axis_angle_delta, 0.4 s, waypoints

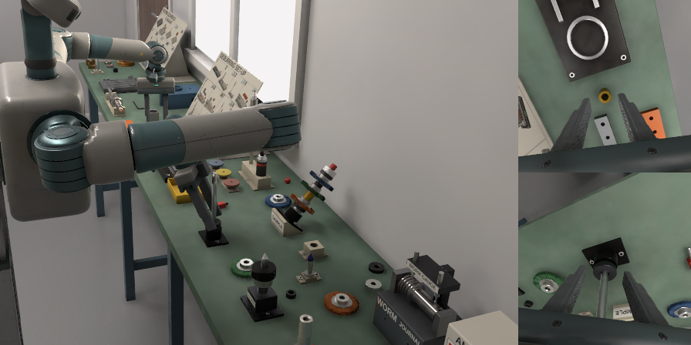R 443 -16 911, 37 -21 -91, 50 87 0, 64. L 465 717 904, 0 0 -100, -99 17 0, 48. Base. Camera -14 -1385 1730, 35 83 -43, 93 -37 5

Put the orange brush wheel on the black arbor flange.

right position: 0.8 -0.8 4.4; rotation: 0.08 0.09 -0.99 10.5
left position: 0.0 0.0 0.0
base: 0.0 0.0 0.0
